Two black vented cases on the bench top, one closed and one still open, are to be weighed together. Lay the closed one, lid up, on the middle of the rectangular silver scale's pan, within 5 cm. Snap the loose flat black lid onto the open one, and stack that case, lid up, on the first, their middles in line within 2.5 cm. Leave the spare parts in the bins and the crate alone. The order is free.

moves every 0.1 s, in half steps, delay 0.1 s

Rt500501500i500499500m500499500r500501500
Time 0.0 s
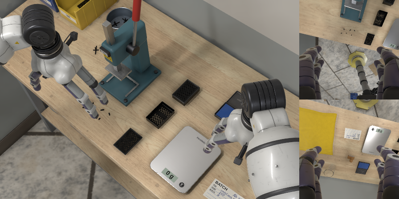C559 R542802382500600500413500549202t529383735i529616735m471616735r471384735e550738267 L402795441500600500587500451202t529617735i529383735m471383735r471617735e290732410

R496500505501496498500t500512500i500488500m500488500r500512500 L500490500
R488500510503488499500 L500472500
R479500518506478496500t500510499i500490499m500490499r500510499 L500448500
R472502524508470495500t500506499i500490499m500490499r500510499 L500428500
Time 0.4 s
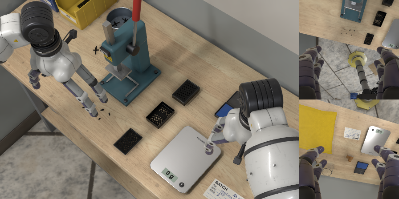C559 R540802384501600501410500544184t529395735i529604735m471604735r471395735e550738267 L402791442500600500587500451202t529617735i529383735m471383735r471617735e290732409

R461504532509462493500t500505500i500489500m500489500r500511500 L500418500
R453506542512452490500t500506500i500488500m500488500r500512500 L500412500e523462477
R447506547514446486500t500508500i500488500m500488500r500512500 L500414500e526460475
R444506548512444483500t500508500i500488500m500488500r500512500 L501418498e527458472
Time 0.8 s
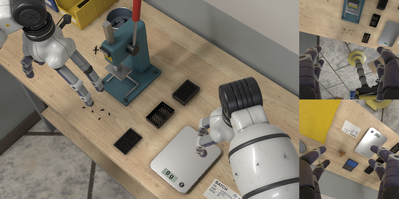C559 R532803392506599509401505514161t529403734i529590735m471590735r471410734e549739269 L401774442501600499587499451202t529617735i529383735m471383735r471617735e294726406

R443510552511442481500t500508500i500488500m500488500r500512500 L503432499e525452467
R443514552511444481500t500509500i500488500m500488500r500512500 L500452500e517460470
R445514552510444478500t500509500i500488500m500488500r500512500 L500472500e511476483
R448516549508444477500t500510500i500488500m500488500r500512500
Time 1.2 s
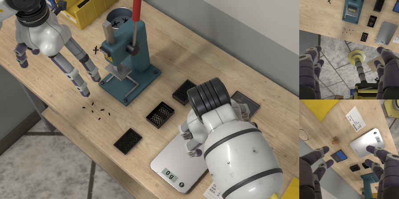C559 R520805403514597520406519472134t529415734i529575734m471575734r471425734e545739275 L402761441500600499587499451202t529617735i529383735m471383735r471617735e298717400

R449518552509444476500t500510500i500488500m500488500r500512500 L499500502
R452520551507446475500t500510500i500488500m500488500r500512500
R452520551506446472500t500510500i500488500m500488500r500512500
R452522551505446470500t500511500i500495500m500495500r500505500e475496529
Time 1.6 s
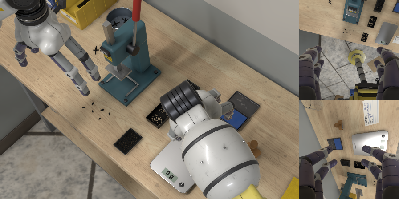C559 R510809415521593530430536438106t529428734i529560734m471560734r471440734e541739281 L402760442500600500587500451202t529617735i529383735m471383735r471617735e299716399

R456524550503448467500t500512500i500495500m500495500r500505500
R458526551502448467500t500512500
R462524552500450466500t500503499i500493499m500493499r500506499
R466526552498450463500t500514497i500476495m500476495r500524495
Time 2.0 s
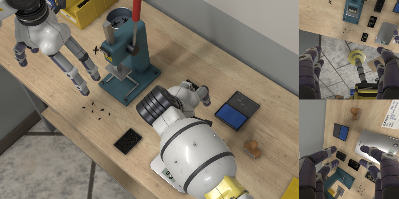C559 R501814426529587540470548417085t529443734i529554734m471554734r471446734e535739288 L401760442500600500587500451202t529617735i529383735m471383735r471617735e299716399

R469528550499452461500t500505500i500493499m500493499r500507499
R471530551497452461500t500518497i500483496m500483496r500518496
R473532552495456460500t500496502i500514503m500514503r500486503e460498534
R476532553496456458500r500486503e457498536
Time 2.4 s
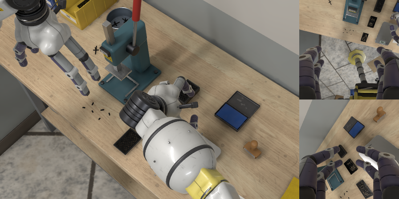C559 R495819437537580548514546412053t529457732i529536731m471536731r471464731e527740297 L401760442500600500587500451202t529617735i529383735m471383735r471617735e299716399

R479534556493456455500e452500538
R485536558494460453500
R488542568494462451500
R494548574497466450500
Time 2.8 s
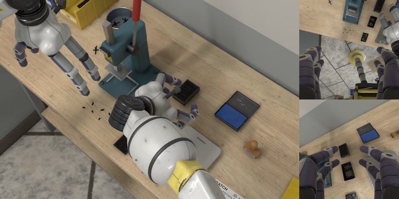C559 R491827450545570556554528421079t529447735i529552735m471552735r471448735e517741305 L402760441500600500587500451202t529617735i529383735m471383735r471617735e299716399

R502548577501472451500
R511548574505480457500
R518540566508488467500
R522536557509494476500
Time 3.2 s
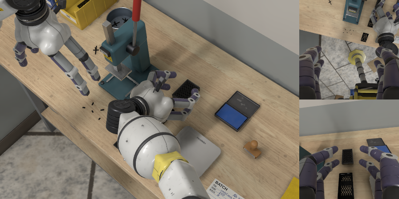C559 R493836466555554563573506432080t529447735i529552735m471552735r471447735e503747317 L401760442500600500587500451202t529617735i529383735m471383735r471617735e299716399

R523528547511496481500
R522524538511498487500e475530523
R519516528510500491500e482522515
R516510521506500494500
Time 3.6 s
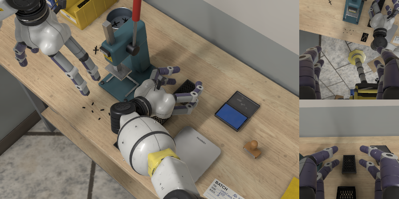C559 R497841476560544567574500433080t529447735i529552735m471552735r471447735e496756323 L402760442500600500587500451202t529617735i529383735m471383735r471617735e299716399

R511506510506500496500
hold
hold
hold
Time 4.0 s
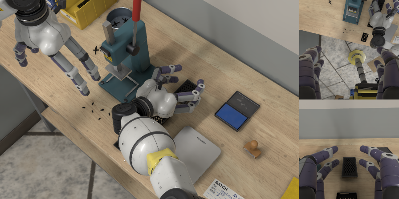C559 R499842478561540568574500433080t529447735i529552735m471552735r471447735e494759325 L401760442500600500587500451202t529617735i529383735m471383735r471617735e299716399

hold
hold
R502502501
hold
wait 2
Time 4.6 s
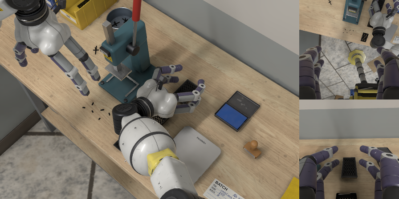C559 R499842478561540568574500433080t529447735i529552735m471552735r471447735e494759325 L401760442500600500587500451202t529617735i529383735m471383735r471617735e299716399

R500512500
R500524500
R500534500
R500532500500500500500
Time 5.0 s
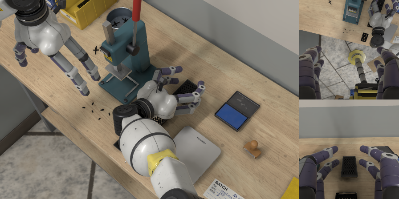C559 R499846478561540568574500433080t529447735i529552735m471552735r471447735e494760326 L402760442500600500587500451202t529617735i529383735m471383735r471617735e299716399

R500526500
R500516500t500506500i500494500m500494500r500506500
R498512499t500512500i500488500m500488500r500512500
R498508499t500512500i500488500m500488500r500512500
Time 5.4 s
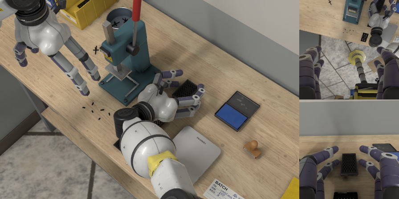C559 R499851478562540568574500433073t529451735i529549735m471549735r471451735e494764327 L402760442500600500587500451202t529617735i529383735m471383735r471617735e299716399

Rt500501500i500498500m500498500r500502500
Rt500501499i500497499m500496499r500504499
Rt500504498i500493498m500491497r500510497
Rt500509498i500488497m500486497r500514497
